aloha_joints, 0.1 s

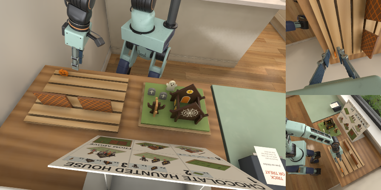R joints -6 13 -9 119 -23 42 83, 459 -99 100, 11 -30 -95, 94 35 0, 30. Torso joints 328. Camera 772 340 545, -54 -21 -81, -45 89 7
[-0.104, 0.235, -0.158, 2.077, -0.397, 0.739, 1.447, 0.22, 0.328]

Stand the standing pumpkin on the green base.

[-0.024, 0.300, -0.184, 2.032, -0.384, 0.679, 1.347, 0.22, 0.328]
